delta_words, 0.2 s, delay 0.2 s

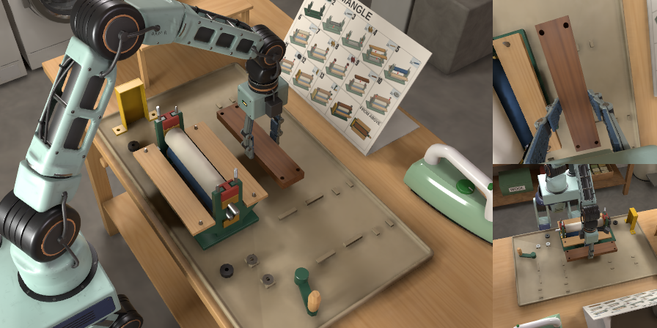R 39 1000 947, 1 100 0, 83 -1 56, 59. Base. Camera 1112, 0 75 66, 100 0 0

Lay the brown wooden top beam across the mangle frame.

R left 21 up 91 near 14 tipaway 0 close 9 B500500500
